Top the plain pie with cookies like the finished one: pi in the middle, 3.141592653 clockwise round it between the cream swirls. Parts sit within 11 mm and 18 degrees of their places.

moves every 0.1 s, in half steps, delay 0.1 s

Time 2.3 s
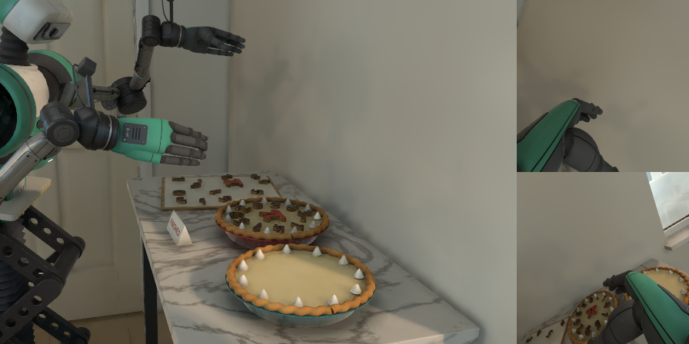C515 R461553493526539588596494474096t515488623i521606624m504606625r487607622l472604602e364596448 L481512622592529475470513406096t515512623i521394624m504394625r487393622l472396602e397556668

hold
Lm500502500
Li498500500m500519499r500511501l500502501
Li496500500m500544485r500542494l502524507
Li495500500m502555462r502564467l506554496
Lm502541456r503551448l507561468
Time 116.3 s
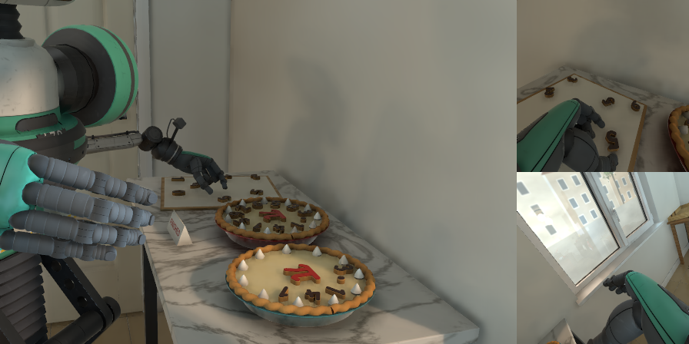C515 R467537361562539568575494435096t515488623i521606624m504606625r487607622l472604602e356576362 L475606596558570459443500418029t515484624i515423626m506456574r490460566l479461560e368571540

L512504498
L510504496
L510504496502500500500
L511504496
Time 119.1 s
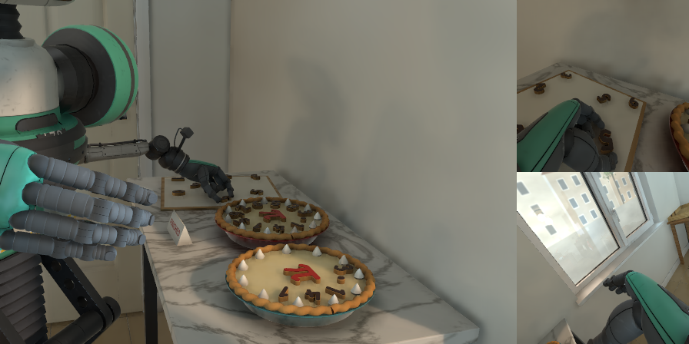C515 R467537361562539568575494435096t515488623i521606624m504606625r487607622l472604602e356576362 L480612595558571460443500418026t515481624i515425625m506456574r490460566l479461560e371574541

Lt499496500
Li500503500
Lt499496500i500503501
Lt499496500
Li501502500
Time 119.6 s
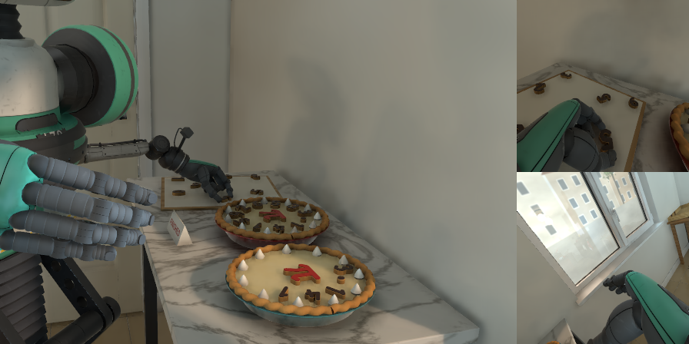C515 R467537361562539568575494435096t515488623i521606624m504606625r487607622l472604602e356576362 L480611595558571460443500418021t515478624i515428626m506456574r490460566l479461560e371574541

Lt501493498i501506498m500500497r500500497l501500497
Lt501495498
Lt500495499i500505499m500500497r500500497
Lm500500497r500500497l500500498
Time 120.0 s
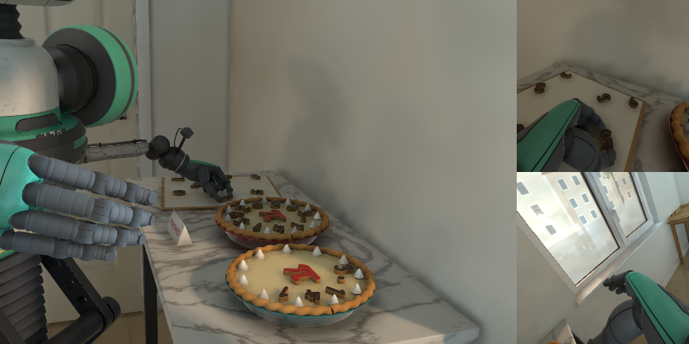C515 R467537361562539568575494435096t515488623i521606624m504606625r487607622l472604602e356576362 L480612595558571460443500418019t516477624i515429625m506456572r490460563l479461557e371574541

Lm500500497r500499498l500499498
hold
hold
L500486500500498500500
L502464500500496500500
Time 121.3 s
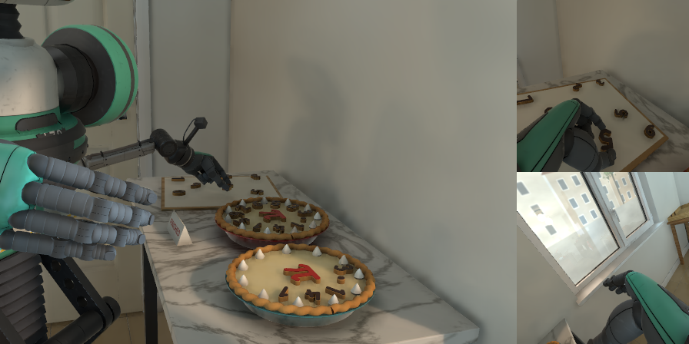C515 R467537361562539568575494434096t515488623i521606624m504606625r487607622l472604602e356576362 L482603595570571500500500400019t515477624i515428625m507456568r490459561l479460555e375582526

L509514494500444500500i501509499m500499498r499499498e549532502
L508520497500458500500m500499498r499499498l500499498e537520512
L504518499500474502500t500493499i500507499e522510512
L502510500t500495499i500504499e512504508
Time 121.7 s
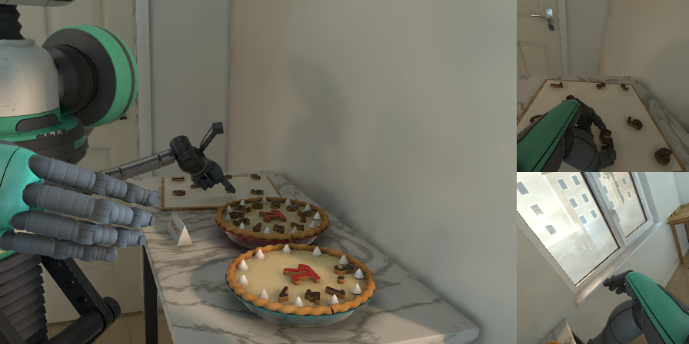C515 R467537361562539568575494434096t515488623i521606624m504606625r487607622l472604602e356576362 L483605595566570527538500407019t516477625i515429626m507455566r490458558l478459553e384589524

Lm500501501r500501501l501501501
Lm500501502r500501502l501501502
Li501505499
hold
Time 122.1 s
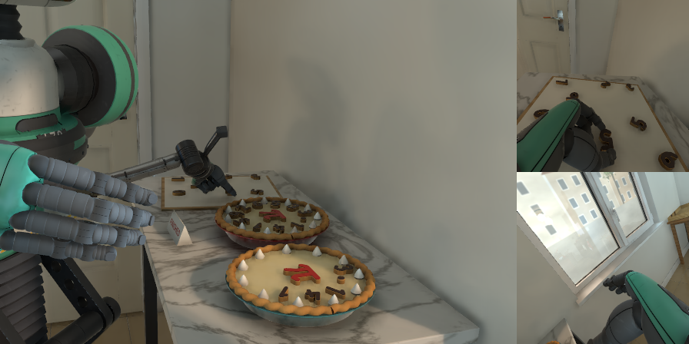C515 R467537361562539568575494434096t515488623i521606624m504606625r487607622l472604602e356576362 L483607595564571530543500410019t516477625i515428625m507456566r490458559l479459553e385590525

L500504502e497496507
L500510502e492492514
L500512502e491490518
L500512502e489490518
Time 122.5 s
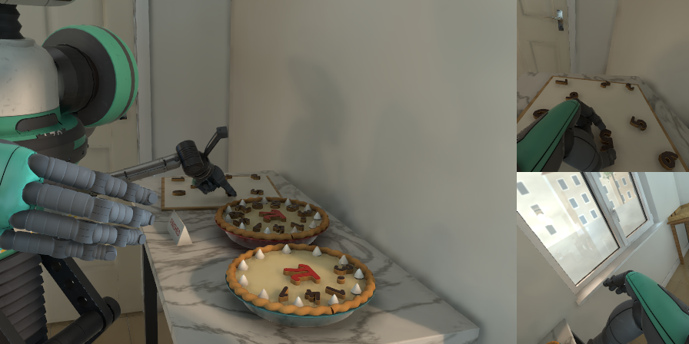C515 R467537361562539568575494435096t515488623i521606624m504606625r487607622l472604602e356576362 L483608595564571530543500410019t515477625i515428625m507456567r490459560l479460554e385589526

L500512500e491490518
L500512500e491490518
L500508500e491490518
L500504500e491490520
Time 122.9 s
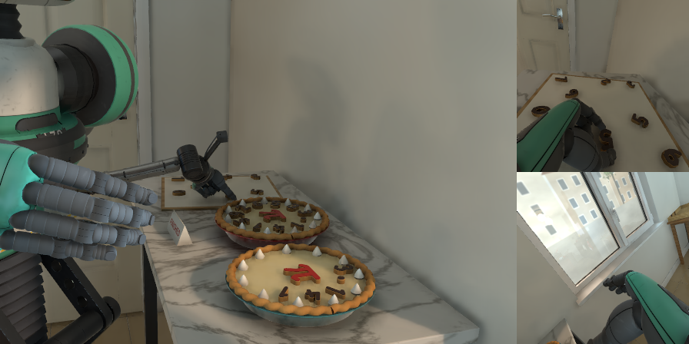C515 R467537361562539568575494435096t515488623i521606624m504606625r487607622l472604602e356576362 L483610595564571530543500409019t515477625i515428625m507456567r490459560l479460554e383587530

L500504500e491490520
L500504500e493490519
Le493488519
L498504500e493488519
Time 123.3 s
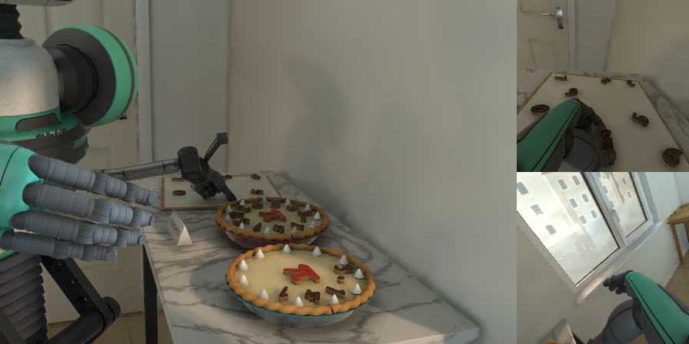C515 R467537361562539568575494435096t515488623i521606624m504606625r487607622l472604602e356576362 L484611595564571530542500409019t515477625i515428625m507456567r490459560l479460554e381585534

L500504502e495490519
Le495490517
L500498500e501504494
L500498500500500500500e504508487
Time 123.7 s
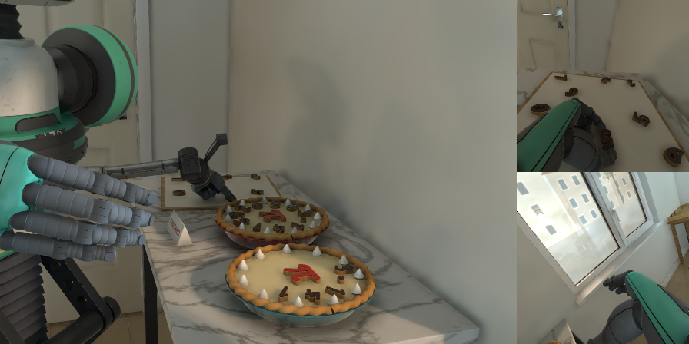C515 R467537361562539568575494435096t515488623i521606624m504606625r487607622l472604602e356576362 L483612595564571530542500409019t516477625i515429625m507456567r490459560l479460554e380583538

Le503506491
hold
L500500500
hold
Lt500497500i500503500m500500501
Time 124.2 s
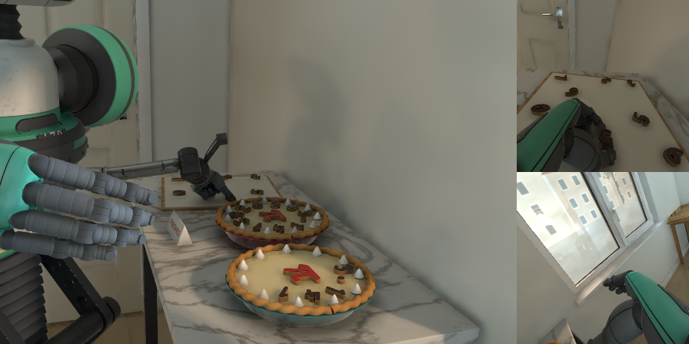C515 R467537361562539568575494435096t515488623i521606624m504606625r487607622l472604602e356576362 L483612595564571530542500409019t516477624i515429625m507456567r490459560l479460554e380584536

Lt500499500i500501500m500500501e497494509
L500498500t500501500i500499500m500500499
Lt500502500i500499500m500500499e498494511
Lt500502500i500498500
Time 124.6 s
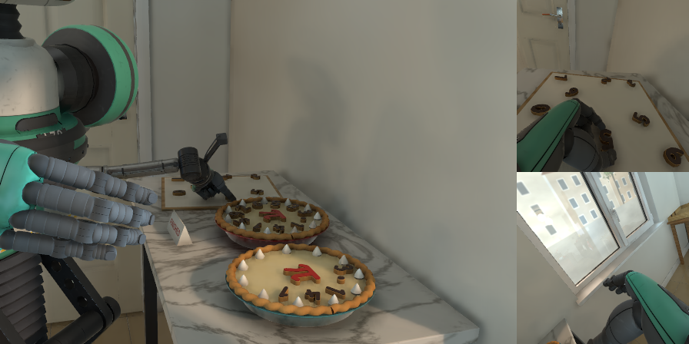C515 R467537361562539568575494435096t515488623i521606624m504606625r487607622l472604602e356576362 L483611595564571530542500409021t516478625i515427625m507456567r490459560l479460554e380583537

Lt500503500i500497500
Lt500504500m500500501r500500501l500500501
Lm500500504r500500502l500500502
Lm500500506r500500503l500500503
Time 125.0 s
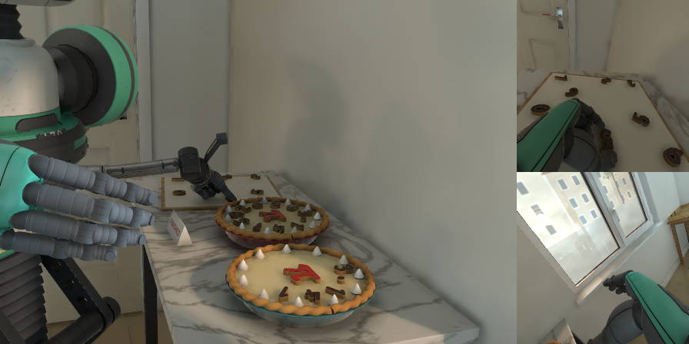C515 R467537361562539568575494435096t515488623i521606624m504606625r487607622l472604602e356576362 L483611595564571530542500409026t515481625i515424625m507456567r490459560l478460555e380583538

Lm500500505r500500503
Lm500500504
Lr500500502l500500502e498492511
L500496500e495488519
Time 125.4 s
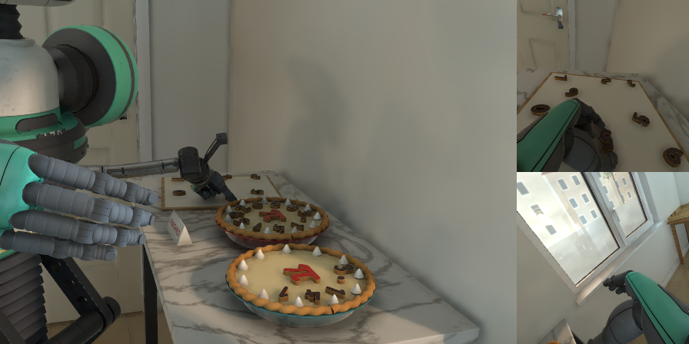C515 R467537361562539568575494435096t515488623i521606624m504606625r487607622l472604602e356576362 L483611595564571530542500409027t515482625i515424625m507457573r490459563l478460557e380583538

L500488500e496484525
L500480498r500501501l501501501e494482525
L492472491e488478524
L489470482r500501501e484482511
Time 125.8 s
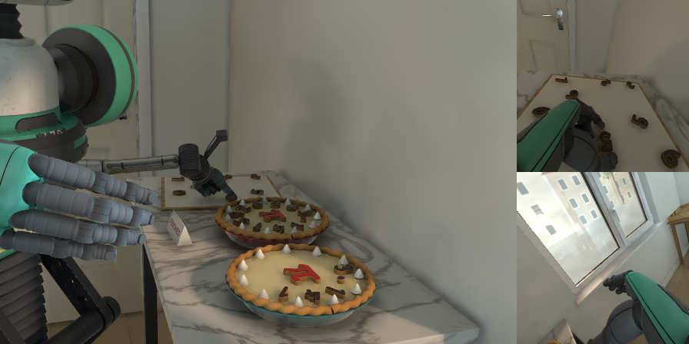C515 R467537361562539568575494435096t515488623i521606624m504606625r487607622l472604602e356576362 L483609595564571530542500409027t515482625i515424625m507457574r490459565l478460559e379580542

L484476478e484488499
L486482480e486492492
L492492489
hold
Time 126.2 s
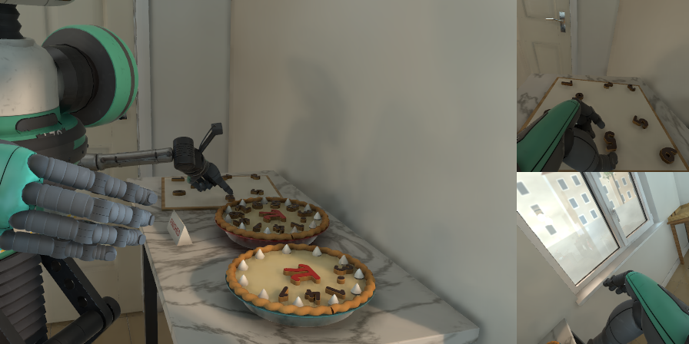C515 R467537361562539568575494435096t515488623i521606624m504606625r487607622l472604602e356576362 L480604591564571530542500409027t515482625i515424625m507457574r490460566l479461559e376577543

hold
L501490504500506500500t499498500i500502500
L499482506500516500500t499494500i500505500
L498480511498534502500t500494500i500505500
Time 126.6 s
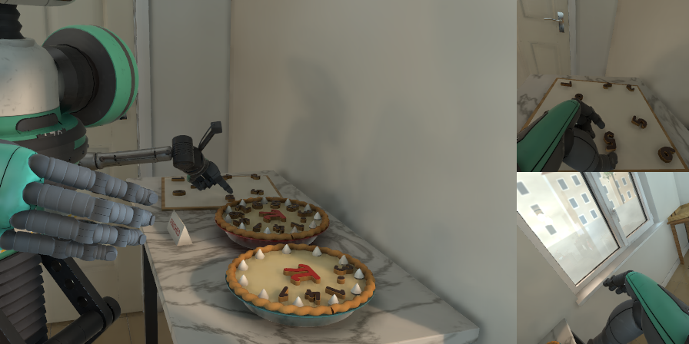C515 R467537361562539568575494435096t515488623i521606624m504606625r487607622l472604602e356576362 L481603591565571528540500408026t515481625i515425625m507457574r490460566l479461559e375576543

L498486513499550504500t500499500i500501500e448420529
L499490516499560506500t501495499i501506499m500500499r500500499l500500499e449410531
L499492518499564506500t500498500i500503500m499500500r500500501l500500501e455418522
L501490518499566506500t500496499i500504499r501500500l501500500e473428523
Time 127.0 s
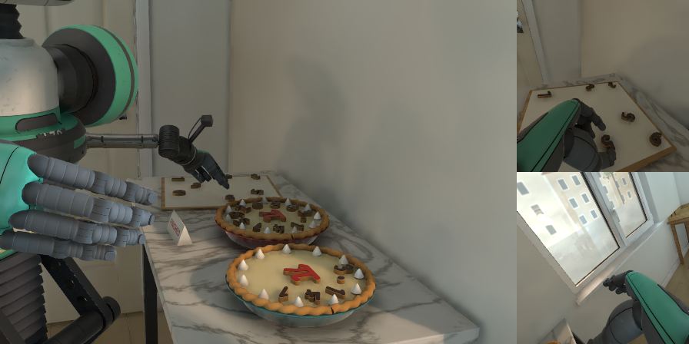C515 R467537361562539568575494435096t515488623i521606624m504606625r487607622l472604602e356576362 L480601593568573505507500400018t515476624i516430625m507457574r490460565l479461559e366563548

L501488518499566506500t500501500i499500500m500500501r500500501l500500501e483450517
L501490518501566506500t500501500e497472517
L501492518501564504500e508486521
L503494518503564504500e520492531
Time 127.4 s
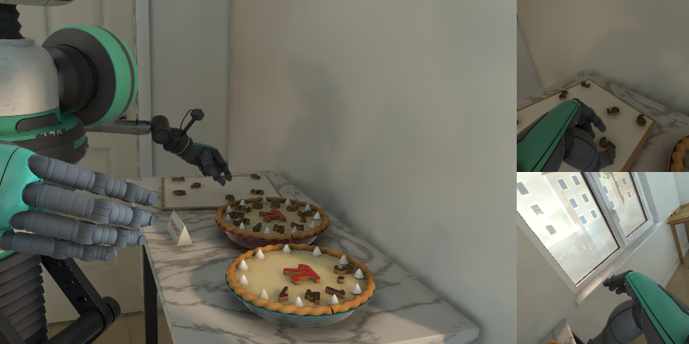C515 R467537361562539568575494435096t515488623i521606624m504606625r487607622l472604602e356576362 L480600595560576475462500407016t515475624i515431625m506457574r490460566l478461560e363553551

L505500515503564504500e531518529
L506512513503564504500e546550522
L506524509503560504500e558566518
L505530505502550502500e557564511
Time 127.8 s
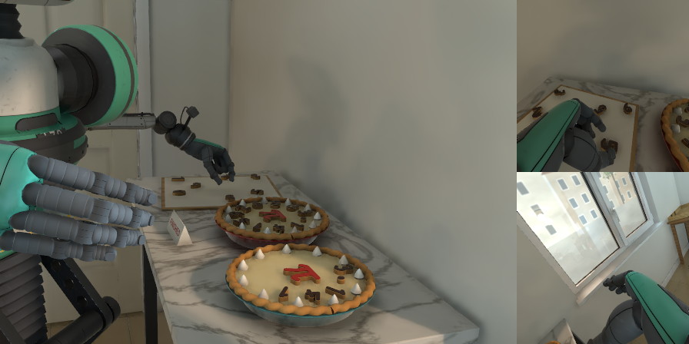C515 R467537361562539568575494435096t515488623i521606624m504606625r487607622l472604602e356576362 L481601598542579455427500432017t515476624i515431625m506457574r490460566l478461560e369556557

L503532504502536502500e550552506
L502522502502520502500e531532501
Le512512500
hold
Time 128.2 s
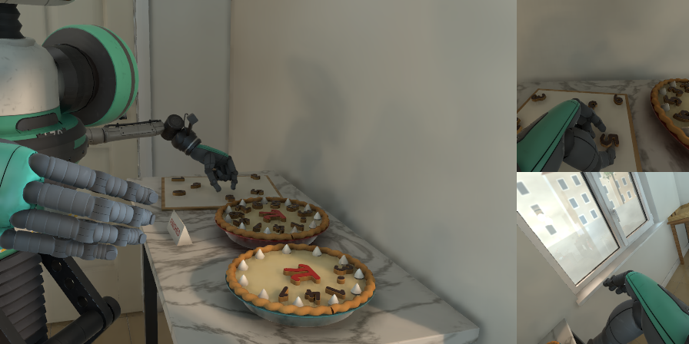C515 R467537361562539568575494435096t515488623i521606624m504606625r487607622l472604602e356576362 L481606598531580448414500449017t515476624i515431625m506457574r490460566l478461560e378567558

L498498500500500500500
hold
hold
L502502500
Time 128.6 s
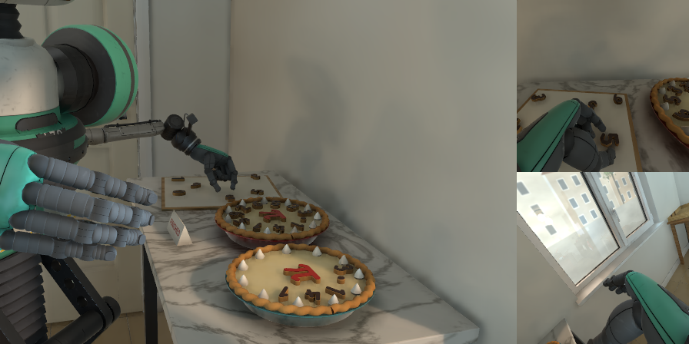C515 R467537361562539568575494435096t515488623i521606624m504606625r487607622l472604602e356576362 L481606598531580448414500449017t515476624i515431625m506457574r490460566l478461560e379567558

L506504497e506508497
L510506496e511516496
L511506496e513520494
L510506496500502500500e513516496
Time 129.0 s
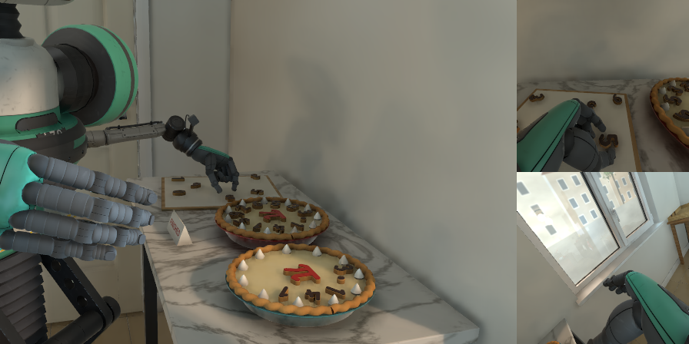C515 R467537361562539568575494434096t515488623i521606624m504606625r487607622l472604602e356576362 L482607598531580448414500449017t515476624i515431625m506457574r490460566l478461560e380568558

L510504496e510510498
L510506496
L508508497
L506508499
